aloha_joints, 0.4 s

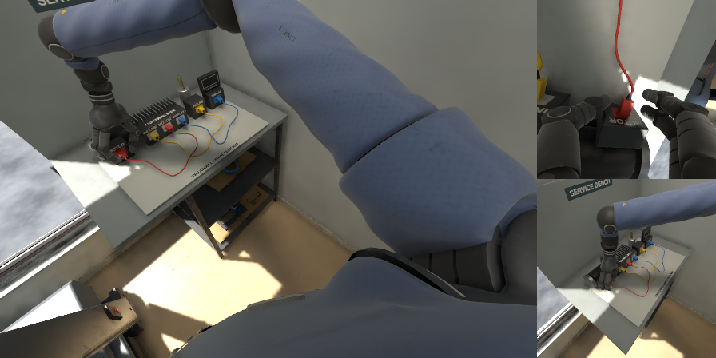R joints 103 -3 -111 67 -68 33 30, 815 244 66, -19 18 -97, -67 70 26, 50, tips 0 -37 177, 15 36 178, -15 36 178. Torso joints 589. Base. Camera 127 -30 597, 56 -23 -79, -38 -92 0
[1.793, -0.061, -1.934, 1.165, -1.183, 0.578, 0.524, 0.33, 0.000, -0.037, 0.177, 0.015, 0.036, 0.178, -0.015, 0.036, 0.178, 0.589, 0.000, 0.000, 0.000]

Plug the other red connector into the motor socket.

[1.875, 0.014, -1.906, 1.306, -1.222, 0.537, 0.642, 0.33, 0.000, -0.037, 0.177, 0.015, 0.036, 0.178, -0.015, 0.035, 0.178, 0.589, 0.000, 0.000, -0.001]
